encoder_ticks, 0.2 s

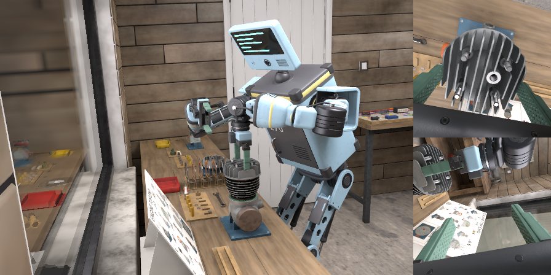R joints 86 34 -47 116 79 -42 87, 513 13 395, 32 93 -18, 6 17 98, 84. L joints 120 43 -83 105 95 -97 43, 493 200 263, 0 -1 -100, 34 94 -1, 110. Torso joints 406. Base. Camera 1268 1295 672, -49 -84 -23, -86 51 -6
3026,2431,1509,3369,2943,1573,3040,84,3412,2539,1100,3242,3131,939,2534,110,406,0,0,2048

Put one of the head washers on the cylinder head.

3026,2431,1509,3369,2942,1572,3040,84,3434,2541,1119,3250,3156,912,2544,110,406,0,0,2048
